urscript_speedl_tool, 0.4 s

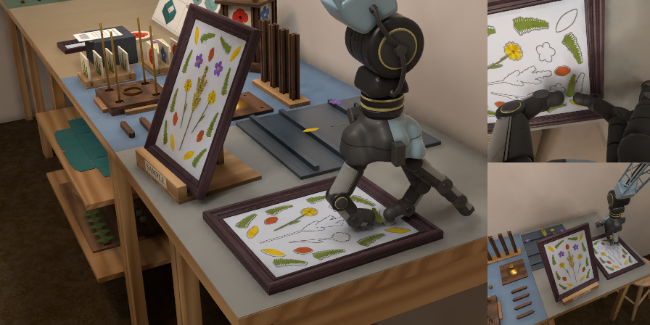R 181 545 908, 2 100 0, 97 -2 23, 14, tips 0 -20 158, 30 125 156, 0 17 160, -30 125 156. Camera 560, -2 44 90, 100 4 0

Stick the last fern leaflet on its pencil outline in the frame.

speedl(in_tool([0.000, -0.005, 0.000, 0.06, 0.00, 0.05]), a=5)
rq_move(232)
set_thumb([0.000, 0.000, 0.000])
set_index([0.000, 0.000, 0.000])
set_middle([0.000, 0.000, 0.000])
set_ring([0.000, 0.000, 0.000])
